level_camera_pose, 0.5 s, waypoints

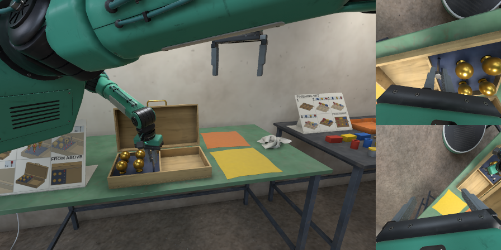R 131 17 527, 0 100 0, -87 0 50, 110. L -163 390 738, 5 98 21, -97 0 24, 16. Base. Camera 494, -1 30 95, 100 2 0
R533504382500600500413500550110 L459597434505598521403500524016 B500500500

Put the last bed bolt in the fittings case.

L459598434505598521403500524010
